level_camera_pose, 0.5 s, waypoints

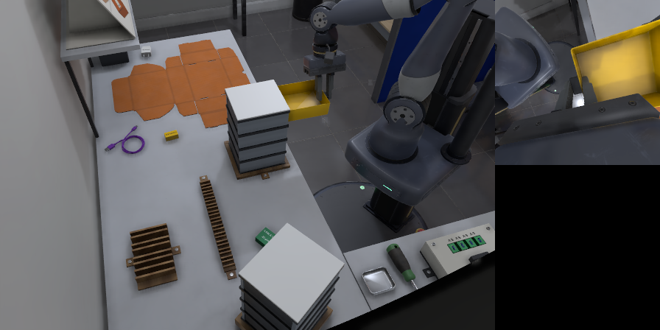R 223 768 941, 7 95 -30, -96 -1 -27, 20. Base. Camera 969, 0 76 66, 100 1 0
R556692485507595470404499473020 B500500500

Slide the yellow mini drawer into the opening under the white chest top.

R545692483508595470404499472000
